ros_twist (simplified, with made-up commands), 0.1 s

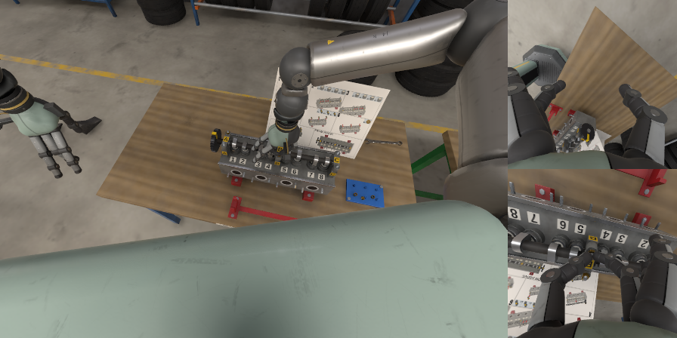R 445 -138 205, -1 0 -100, 4 100 0, 0, tips 0 -9 142, 23 86 141, 0 8 145, -23 86 141. L 490 453 314, 0 1 -100, 99 16 0, 83, tips 0 52 145, 23 -102 130, 0 -49 146, -23 -102 129. Base. Camera 116 -6 776, 44 -6 -90, -13 -99 0

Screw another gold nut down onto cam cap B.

right_twist: {linear: {x: 0.000, y: 0.000, z: 0.000}, angular: {x: -0.04, y: -0.01, z: -1.96}}
right_gripper: {position: 0.000}
right_thumb: {thumb_x: 0.000, thumb_y: 0.000, thumb_z: 0.000}
right_index: {index_x: 0.000, index_y: 0.010, index_z: -0.008}
right_middle: {middle_x: 0.000, middle_y: 0.000, middle_z: 0.000}
right_ring: {ring_x: 0.000, ring_y: 0.011, ring_z: -0.007}
left_twist: {linear: {x: 0.000, y: 0.000, z: 0.000}, angular: {x: 0.00, y: 0.00, z: 0.00}}
left_gripper: {position: 0.084}
left_thumb: {thumb_x: 0.000, thumb_y: 0.000, thumb_z: 0.000}
left_index: {index_x: 0.000, index_y: 0.000, index_z: 0.000}
left_middle: {middle_x: 0.000, middle_y: 0.000, middle_z: 0.000}
left_ring: {ring_x: 0.000, ring_y: 0.000, ring_z: 0.000}
cmd_vel: {linear: {x: 0.000, y: 0.000}, angular: {z: 0.00}}
